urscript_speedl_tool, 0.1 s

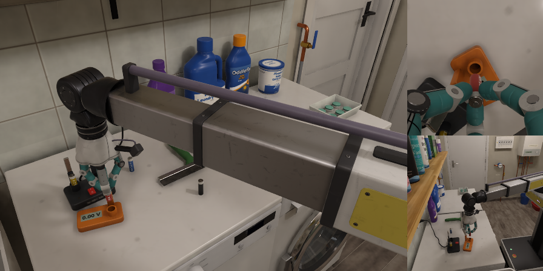R -229 502 544, 0 100 1, -65 0 -76, 9, tips 0 -12 146, 12 6 146, -11 6 146. Camera 613, 0 55 83, 100 0 0

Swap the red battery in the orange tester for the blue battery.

speedl(in_tool([-0.002, 0.000, -0.101, 0.00, 0.00, 0.00]), a=5)
rq_move(255)
set_thumb([0.000, 0.000, 0.000])
set_index([0.000, 0.000, 0.000])
set_middle([0.000, 0.000, 0.000])
